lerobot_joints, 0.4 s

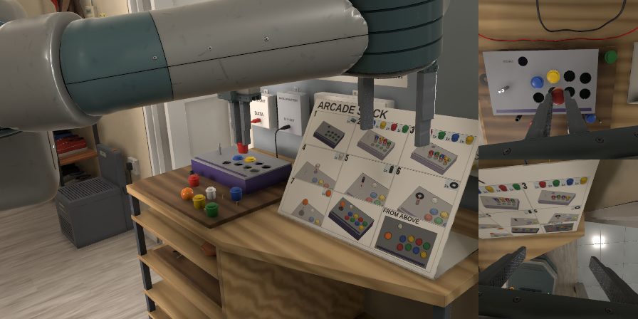R joints 95 33 -83 85 -87 99 -127, 677 -203 272, 0 0 -100, 0 -100 0, 128. L joints 90 52 -97 93 90 -83 61, 636 366 136, 0 0 -100, 34 -94 0, 23. Torso joints 725. Base. Camera 125 -826 496, 37 88 -31, 91 -41 -8
{"right_j1.pos": 94.9, "right_j2.pos": 33.2, "right_j3.pos": -83.5, "right_j4.pos": 85.3, "right_j5.pos": -86.8, "right_j6.pos": 99.5, "right_j7.pos": -127.4, "right_grip.pos": 100, "left_j1.pos": 90.1, "left_j2.pos": 52.4, "left_j3.pos": -96.8, "left_j4.pos": 93.2, "left_j5.pos": 89.7, "left_j6.pos": -83.4, "left_j7.pos": 60.8, "left_grip.pos": 18, "t1.pos": 724.7, "forward.pos": 0.0, "left.pos": 0.0, "turn_left.pos": 0.0}

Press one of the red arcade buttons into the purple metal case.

{"right_j1.pos": 94.9, "right_j2.pos": 33.3, "right_j3.pos": -83.5, "right_j4.pos": 85.5, "right_j5.pos": -86.7, "right_j6.pos": 99.5, "right_j7.pos": -127.3, "right_grip.pos": 100, "left_j1.pos": 87.6, "left_j2.pos": 46.8, "left_j3.pos": -96.3, "left_j4.pos": 86.0, "left_j5.pos": 88.4, "left_j6.pos": -81.5, "left_j7.pos": 59.5, "left_grip.pos": 0, "t1.pos": 724.7, "forward.pos": -0.2, "left.pos": 0.0, "turn_left.pos": 0.0}
